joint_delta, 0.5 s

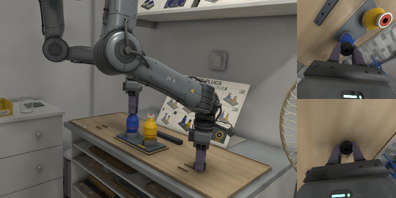R joints -18 7 14 87 -31 -69 -101, 286 -347 26, 0 0 -100, -87 -49 0, 36. L joints -5 -2 -31 94 -70 -94 -133, 270 -4 142, 0 0 -100, -80 -60 0, 36. Torso joints 706. Base. Camera -390 -792 398, 67 71 -20, 73 -68 6

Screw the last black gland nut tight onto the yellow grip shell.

R456505448635424437448465 L502502498499498503499512
